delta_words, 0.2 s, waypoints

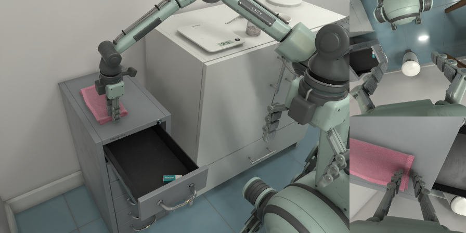R -192 640 789, -9 99 13, 52 16 -84, 28. L 232 413 383, 0 100 0, 54 0 -84, 116. Camera 1283, 1 63 77, 100 -2 0

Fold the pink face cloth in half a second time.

R left 3 down 3 away 5 tipaway 0 close 28 L left 1 tipaway 0
